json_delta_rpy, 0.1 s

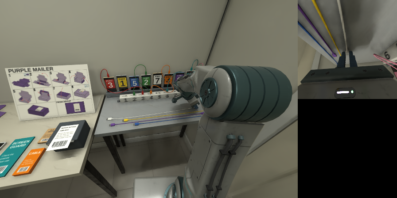R 487 -177 24, 9 -60 -80, 99 12 2, 11. Head -2 38. Camera 10 147 464, 79 -3 -61, -3 -100 0

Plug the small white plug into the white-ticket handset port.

{"arm": {"position": {"x": 1.8, "y": 2.6, "z": 11.3}, "rotation": {"roll": 1.7, "pitch": -1.4, "yaw": -1.5}, "grip": 0.00}}
